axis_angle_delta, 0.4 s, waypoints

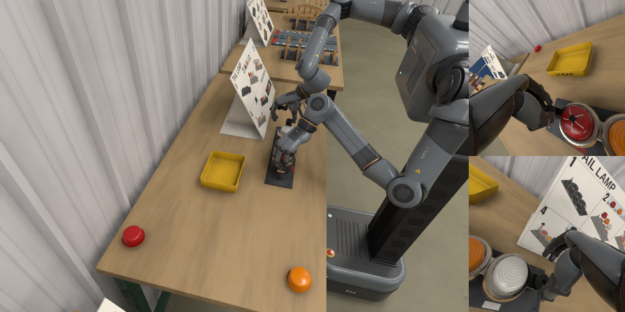R 503 -49 75, 0 0 -100, 98 -19 -1, 59, tips 4 -2 122, 26 74 125, 6 74 125, -13 40 67. L 469 217 88, 0 1 -100, -66 -75 -1, 16, tips 17 -32 123, 25 -63 125, 6 -64 125, -13 -41 62. Base. Camera 485 962 767, 15 -72 -68, -97 -24 3

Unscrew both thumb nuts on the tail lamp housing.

right position: -2.6 0.3 0.2; rotation: 0.00 -0.18 -0.98 2.3; gripper: 4.3; thumb: 1.2 1.3 0.2; index: 0.0 -0.8 -0.2; middle: 0.0 -0.7 -0.2; ring: 0.0 0.0 -0.2
left position: 0.0 0.0 -0.3; rotation: -0.71 0.55 -0.44 0.5; gripper: 1.5; thumb: 0.0 0.0 0.0; index: 0.0 0.1 0.0; middle: 0.0 0.1 0.0; ring: 0.0 0.1 0.5
base: 0.0 0.0 0.2
